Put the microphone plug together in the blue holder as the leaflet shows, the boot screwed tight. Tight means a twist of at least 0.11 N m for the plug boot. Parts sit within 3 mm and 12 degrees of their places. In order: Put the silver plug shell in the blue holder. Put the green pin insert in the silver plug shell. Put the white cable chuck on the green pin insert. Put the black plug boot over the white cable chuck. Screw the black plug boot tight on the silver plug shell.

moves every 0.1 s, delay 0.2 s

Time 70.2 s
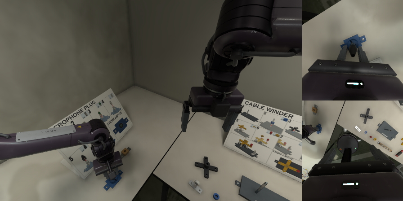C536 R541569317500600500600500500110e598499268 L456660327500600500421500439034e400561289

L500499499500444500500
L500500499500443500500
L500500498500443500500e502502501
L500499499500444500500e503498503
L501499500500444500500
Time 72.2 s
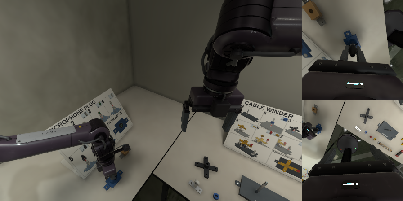C536 R541569317500600500600500500110e597499268 L456660327500600500521500402024e401561289

L500500500500556500500e505489505
L500500500500557500500
L500500500501557500500
L500500500501556500500
L500500500500557500500e506488504
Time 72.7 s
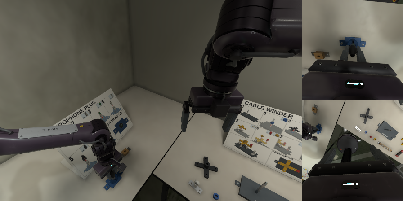C536 R541570317500600500600500500110e597499268 L456660327500600499424500435024e402555291

L500500500500557500500
L500500500501556500500
L500500500501556500500e508486505
L500500500500557500500
L501500500500557500500e505494503
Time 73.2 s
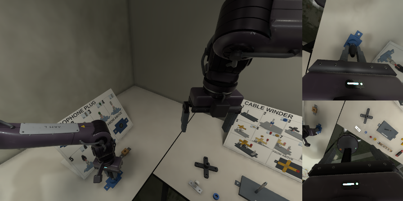C536 R541570317500600500600500500110e598499268 L456660327500600500407500536024e405549293

L501500500500556499500
L501500500500556499500e502502501
L501500500500557500500
L501500500500557500500e501503501
L501500500500557500500
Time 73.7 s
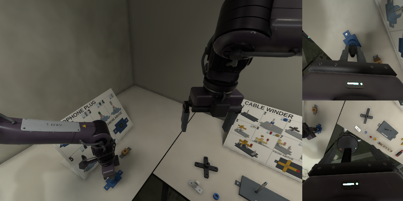C536 R541569317500600500600500500110e598499268 L456660327500600500488500599024e407545294

L501500499500557499500
L501500499500552500500
L501500499500532500500
L501500499500511500500
L500500499500502500500
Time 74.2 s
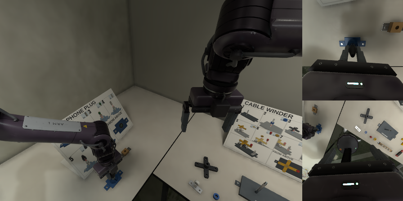C536 R541570317500600500600500500110e598499268 L456660327500600500572500570024e409543295

hold
hold
L501500499500499500514
L501500499500500500511
L501500499500500500500
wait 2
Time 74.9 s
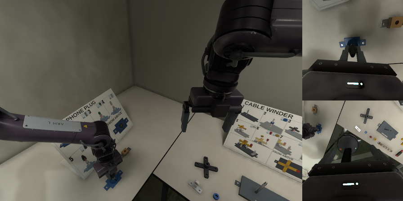C536 R541570317500600500600500500110e598499268 L456660327500600500573500568024e409543295

hold
L500499499500496500500
L499499499500476500500
L499499499501455500500
L500499499501445500500
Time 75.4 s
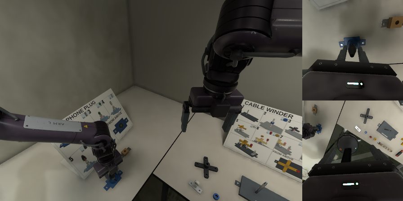C536 R541570317500600500600500500110e598499268 L456660327500600500568500573035e408544295

L500499499500443500500
L500499499500443500500
L500500499500444500500
L500500498500444500500e497510498
L500499498500444500500
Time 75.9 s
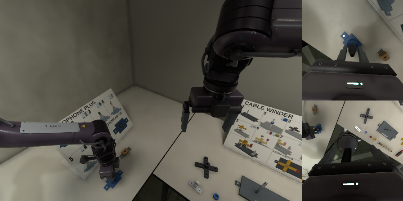C536 R541570317500600500600500500110e598499268 L456660327500600500471500596035e404552292

L500499499501443500500
L500500499500443500500
L500500499500444500500
L501499499500444501500e501509500
L501499499500443501500
